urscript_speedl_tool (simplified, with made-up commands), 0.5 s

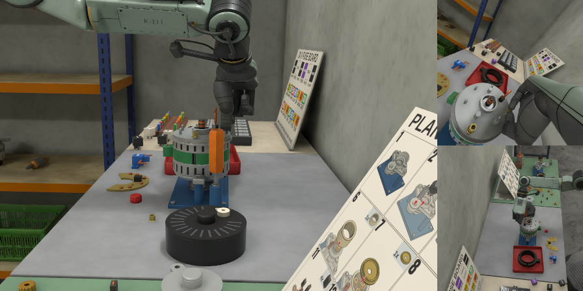R 25 183 853, 1 100 5, 19 -6 98, 0, tips 23 42 129, 24 67 131, 8 53 79, -14 50 70. Base. Camera 323, 0 25 97, 100 -2 0

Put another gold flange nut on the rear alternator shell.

speedl(in_tool([0.000, 0.003, 0.006, 0.00, 0.00, 0.00]), a=5)
rq_move(255)
set_thumb([0.000, 0.000, 0.000])
set_index([0.000, 0.000, 0.000])
set_middle([0.000, 0.000, 0.000])
set_ring([0.000, 0.000, 0.000])
set_base([0.000, 0.000, 0.000])
